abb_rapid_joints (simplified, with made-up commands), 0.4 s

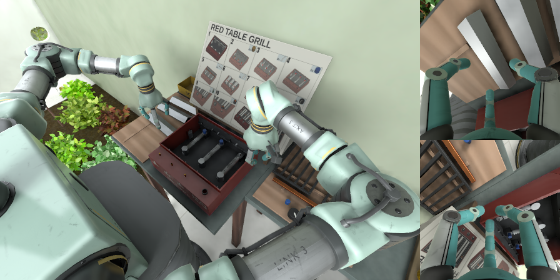R joints 89 29 -90 101 -129 107 99, 514 -112 122, 8 0 -100, -48 88 -3, 24, tips 0 -20 146, 17 10 147, -17 9 147. L joints 91 62 -105 108 -121 92 16, 452 350 59, 0 0 -100, 100 -7 0, 80, tips 0 48 147, 42 -24 147, -42 -24 146. Torso joints 400. Base. Camera 147 -286 676, 44 47 -77, 67 -74 -7
T_ROB_R: MoveAbsJ [89.0,29.1,-89.6,100.7,-129.4,107.3,98.6], v10, fine, tool0;
T_ROB_R: g_MoveTo 23.7;
T_ROB_R: Set_thumb [0.0,-20.1,146.4];
T_ROB_R: Set_index [17.3,10.0,146.7];
T_ROB_R: Set_middle [-17.2,9.4,146.8];
T_ROB_L: MoveAbsJ [91.4,61.6,-104.8,107.8,-121.2,91.8,15.5], v10, fine, tool0;
T_ROB_L: g_MoveTo 80.1;
T_ROB_L: Set_thumb [0.0,47.8,146.7];
T_ROB_L: Set_index [41.8,-23.9,146.8];
T_ROB_L: Set_middle [-41.7,-24.2,146.4];
Set_torso [399.6];
Set_base [0.0,0.0,0.0];

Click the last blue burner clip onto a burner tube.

T_ROB_R: MoveAbsJ [86.1,43.3,-91.3,102.5,-127.0,104.1,88.7], v300, fine, tool0;
T_ROB_R: Set_thumb [0.0,-20.2,146.4];
T_ROB_R: Set_index [17.4,10.0,146.7];
T_ROB_R: Set_middle [-16.8,9.5,146.5];
T_ROB_L: g_MoveTo 80.2;
T_ROB_L: Set_thumb [0.0,48.3,146.7];
T_ROB_L: Set_index [42.2,-24.0,146.8];
T_ROB_L: Set_middle [-41.7,-24.3,146.3];
Set_base [0.0,-0.1,0.0];
